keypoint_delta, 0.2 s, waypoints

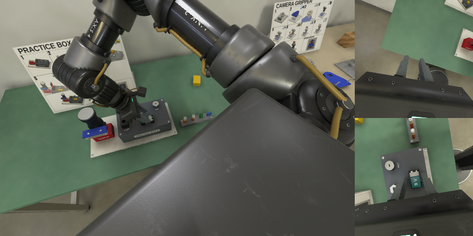R -128 499 320, 41 90 14, 32 0 -95, 40. L -586 392 -9, -18 89 41, 92 0 40, 27. Head -41 58. Camera 620, 0 85 52, 100 0 0

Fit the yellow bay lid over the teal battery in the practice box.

R500467505481501513503500523 L500500500
